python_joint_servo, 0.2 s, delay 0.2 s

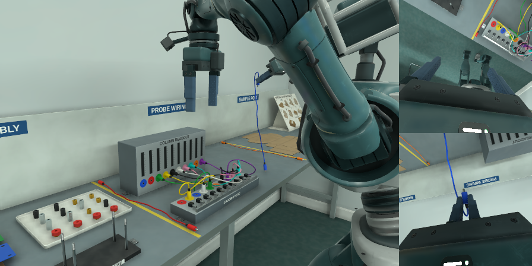R joints 133 94 -83 130 -103 91 44, 382 -421 416, 82 -20 -54, 24 97 0, 13. L joints 151 44 -119 105 134 -97 53, 362 206 377, 0 0 -100, 0 -100 0, 110. Torso joints 358. Base. Camera 95 779 450, 42 -88 -22, -90 -43 1
right.servo_j([2.329, 1.637, -1.455, 2.269, -1.797, 1.596, 0.774])
right.gripper.move(0.013)
left.servo_j([2.635, 0.772, -2.071, 1.838, 2.332, -1.698, 0.923])
left.gripper.move(0.110)
torso.move(0.358)
base.move(0.000, 0.000, 0.000)

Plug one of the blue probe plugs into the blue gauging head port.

right.servo_j([2.260, 1.289, -1.420, 2.414, -1.810, 1.724, 1.249])
right.gripper.move(0.000)
